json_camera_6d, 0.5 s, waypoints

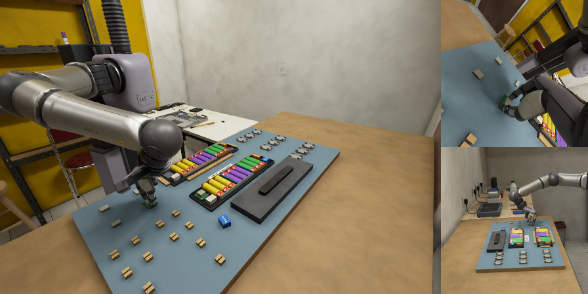R -171 123 477, 5 90 44, -73 -27 63, 5, tips 12 25 105, 14 48 105, 5 37 57, -8 34 51. Base. Camera 350, -4 -90 -44
{"arm": {"position": [-0.171, 0.123, 0.477], "rotation": [-0.682, 0.352, -0.641, -0.730, -0.269, 0.629], "gripper": 0.005, "thumb": [0.012, 0.025, 0.105], "index": [0.014, 0.048, 0.105], "middle": [0.005, 0.037, 0.057], "ring": [-0.008, 0.034, 0.051]}, "base": [0.000, 0.000, 0.000]}

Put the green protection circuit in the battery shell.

{"arm": {"position": [-0.172, 0.112, 0.473], "rotation": [-0.682, 0.352, -0.641, -0.730, -0.268, 0.629], "gripper": 0.000, "thumb": [0.014, 0.037, 0.101], "index": [0.015, 0.038, 0.102], "middle": [0.005, 0.038, 0.053], "ring": [-0.008, 0.035, 0.047]}, "base": [0.000, 0.000, 0.000]}
